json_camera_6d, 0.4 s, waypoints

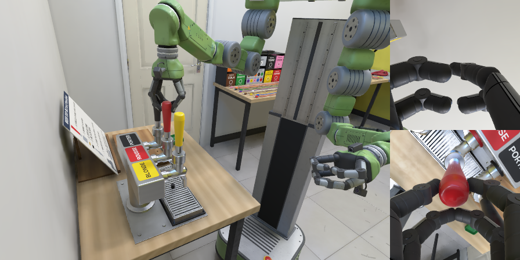R -85 -76 703, -4 89 45, -98 -13 16, 24, tips 18 -20 146, 18 19 146, -18 4 139, -18 -5 139. L 283 115 496, -91 28 -29, 33 10 -94, 0, tips 0 0 147, 18 -11 108, -18 -11 108, -18 11 108. Base. Camera 605, 4 -89 -45
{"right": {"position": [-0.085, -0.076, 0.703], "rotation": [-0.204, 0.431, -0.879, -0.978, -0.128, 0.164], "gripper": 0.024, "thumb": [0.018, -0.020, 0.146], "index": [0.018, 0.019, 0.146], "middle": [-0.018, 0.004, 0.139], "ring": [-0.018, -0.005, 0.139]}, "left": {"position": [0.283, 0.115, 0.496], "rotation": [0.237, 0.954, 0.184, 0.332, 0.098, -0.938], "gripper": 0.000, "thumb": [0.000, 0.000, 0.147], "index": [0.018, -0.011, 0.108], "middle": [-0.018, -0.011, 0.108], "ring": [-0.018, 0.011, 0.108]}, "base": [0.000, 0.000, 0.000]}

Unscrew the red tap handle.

{"right": {"position": [-0.091, -0.078, 0.702], "rotation": [0.093, 0.452, -0.887, -0.995, 0.003, -0.102], "gripper": 0.009, "thumb": [0.019, 0.014, 0.127], "index": [0.018, -0.027, 0.117], "middle": [-0.018, -0.024, 0.121], "ring": [-0.018, 0.023, 0.121]}, "left": {"position": [0.284, 0.115, 0.497], "rotation": [0.238, 0.954, 0.183, 0.331, 0.097, -0.938], "gripper": 0.000, "thumb": [0.000, 0.000, 0.147], "index": [0.018, -0.012, 0.109], "middle": [-0.018, -0.012, 0.108], "ring": [-0.018, 0.011, 0.109]}, "base": [0.000, 0.000, 0.000]}
